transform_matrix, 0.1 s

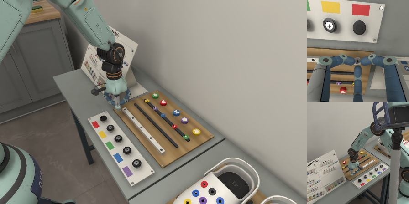R 410 192 44, 0 0 -100, 30 95 0, 14, tips 0 -16 132, 13 8 132, -12 7 131. Base. Camera 240 -521 640, 33 71 -63, 90 -43 -2
matrix: -0.955 0.298 -0.001 0.410 0.298 0.955 0.001 0.192 0.002 0.000 -1.000 0.044; gripper: 0.014; thumb: 0.000 -0.016 0.132; index: 0.013 0.008 0.132; middle: -0.012 0.007 0.131
base: 0.000 0.000 0.000

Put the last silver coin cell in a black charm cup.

matrix: -0.951 0.308 -0.004 0.373 0.308 0.951 -0.001 0.185 0.004 -0.002 -1.000 0.043; gripper: 0.012; thumb: 0.000 -0.015 0.131; index: 0.013 0.006 0.131; middle: -0.011 0.007 0.131
